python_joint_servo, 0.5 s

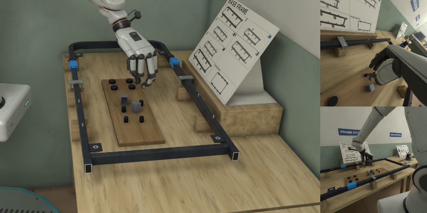R joints -31 14 112 -67 62 88, 594 165 109, 4 -3 -100, 73 -68 5, 20, tips 21 46 177, 33 87 178, 9 88 178, -14 57 94, -31 55 85. Torso joints 430. Base. Camera 671 -1317 764, 0 89 -45, 100 3 6
arm.servo_j([-0.540, 0.246, 1.954, -1.165, 1.082, 1.536])
arm.gripper.move(0.020)
arm.move_thumb(0.021, 0.046, 0.177)
arm.move_index(0.033, 0.087, 0.178)
arm.move_middle(0.009, 0.088, 0.178)
arm.move_ring(-0.014, 0.057, 0.094)
arm.move_little(-0.031, 0.055, 0.085)
torso.move(0.430)
base.move(0.000, 0.000, 0.000)

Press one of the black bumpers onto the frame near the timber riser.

arm.servo_j([-0.533, 0.276, 1.968, -1.179, 1.087, 1.589])
arm.move_thumb(0.021, 0.045, 0.177)
arm.move_ring(-0.014, 0.058, 0.094)
arm.move_little(-0.030, 0.055, 0.085)
